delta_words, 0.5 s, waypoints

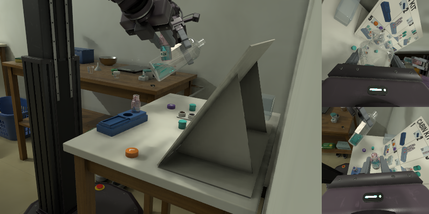R 12 42 656, 45 56 69, 88 -18 -43, 26. L 100 89 878, 35 63 -69, -23 -66 -72, 82. Base. Camera 289, 2 31 95, 100 -5 0

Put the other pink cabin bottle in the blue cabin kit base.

R left 54 down 104 near 30 tipaway 4 cw 6 tipleft 6 close 26 L right 44 away 54 tipaway 15 ccw 14 tipright 24 close 10 B500500500
